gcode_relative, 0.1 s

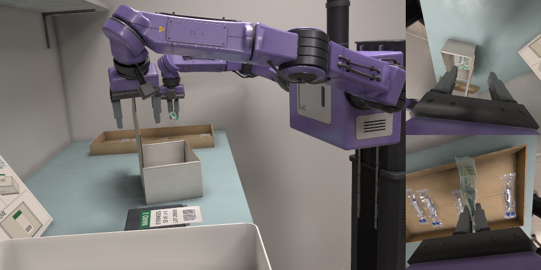R 456 -530 113, -2 -10 -99, -97 25 -1, 13. L 647 191 241, -4 -50 -86, 100 -2 -3, 70. Base. Camera 706 1081 391, -21 -95 -22, -97 23 -7

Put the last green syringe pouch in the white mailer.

T1 G91 G1 X0.0 Y0.0 Z0.0 A0.0 B0.0 C0.0 S11.1
